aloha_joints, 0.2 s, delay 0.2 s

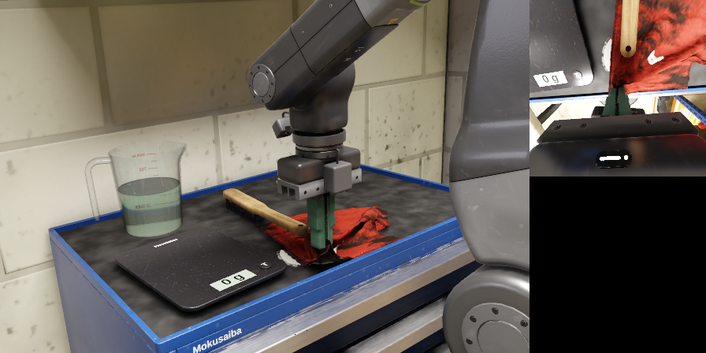R joints -16 10 113 0 57 7, 368 23 49, 0 0 -100, 16 -99 0, 3. Torso joints 458. Camera -206 386 343, 86 -42 -28, -45 -89 -6
[-0.286, 0.178, 1.967, 0.003, 0.995, 0.124, 0.03, 0.458]

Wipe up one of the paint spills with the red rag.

[-0.286, 0.178, 1.967, 0.003, 0.995, 0.124, 0.05, 0.458]
